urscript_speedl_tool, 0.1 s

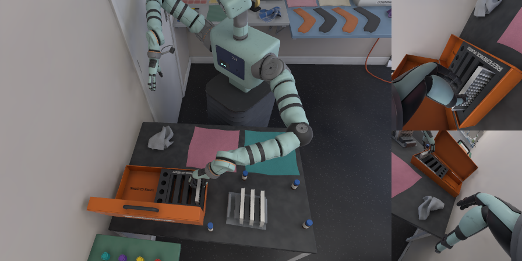R -248 736 847, 0 100 0, -32 0 -95, 81, tips 13 -10 103, 18 89 104, 3 90 105. L -57 903 376, -7 97 -24, 99 4 -13, 22, tips 12 -22 104, 18 -57 106, 3 -56 105. Base. Camera 1010, -6 80 59, 100 8 0

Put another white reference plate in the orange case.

speedl(in_tool([0.000, 0.000, 0.000, 0.00, 0.00, 0.00]), a=5) # right
rq_move(0) # right
set_thumb([0.000, 0.000, 0.000]) # right
set_index([0.000, 0.000, 0.000]) # right
set_middle([0.000, 0.000, 0.000]) # right
speedl(in_tool([-0.053, 0.134, -0.056, -0.06, -0.04, 0.06]), a=5) # left
rq_move(186) # left
set_thumb([0.000, 0.000, 0.000]) # left
set_index([0.000, 0.000, 0.000]) # left
set_middle([0.000, 0.000, 0.000]) # left
set_base([0.000, 0.000, 0.00])
